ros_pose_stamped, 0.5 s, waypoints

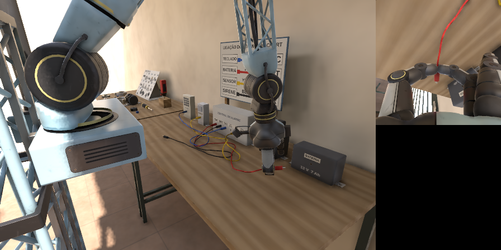R 568 -118 75, 20 -2 -98, 75 65 14, 0, tips 0 -13 158, 30 108 170, 0 7 161, -30 101 173. Camera 78 -540 451, 41 85 -34, 89 -45 -5
pose: {position: {x: 0.5682, y: -0.1177, z: 0.0746}, orientation: {x: 0.416, y: 0.904, z: 0.032, w: 0.096}}
gripper: {position: 0.0000}
thumb: {thumb_x: 0.0000, thumb_y: -0.0130, thumb_z: 0.1582}
index: {index_x: 0.0303, index_y: 0.1080, index_z: 0.1703}
middle: {middle_x: 0.0000, middle_y: 0.0070, middle_z: 0.1606}
ring: {ring_x: -0.0303, ring_y: 0.1008, ring_z: 0.1730}

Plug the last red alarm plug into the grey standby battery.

pose: {position: {x: 0.6072, y: -0.1339, z: 0.0639}, orientation: {x: 0.174, y: 0.982, z: 0.051, w: 0.054}}
thumb: {thumb_x: 0.0000, thumb_y: 0.0030, thumb_z: 0.1483}
index: {index_x: 0.0303, index_y: 0.1089, index_z: 0.1687}
middle: {middle_x: 0.0000, middle_y: -0.0181, middle_z: 0.1426}
ring: {ring_x: -0.0303, ring_y: 0.0963, ring_z: 0.1751}
